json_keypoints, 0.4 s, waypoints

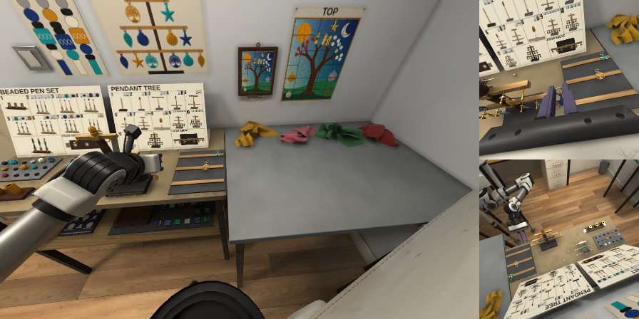R 710 40 146, 77 -29 -57, -36 -93 0, 14. Base. Camera 246 -37 482, 68 -33 -66, -44 -90 0
{"arm": {"points": [617.9, 75.4, 213.5, 716.4, 56.2, 145.6, 704.3, 24.2, 145.6]}, "base": [0.0, 0.0, 0.000]}

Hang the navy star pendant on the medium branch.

{"arm": {"points": [586.2, 131.7, 189.5, 696.7, 100.3, 153.3, 689.5, 81.5, 153.3]}, "base": [-0.2, -0.3, 0.000]}
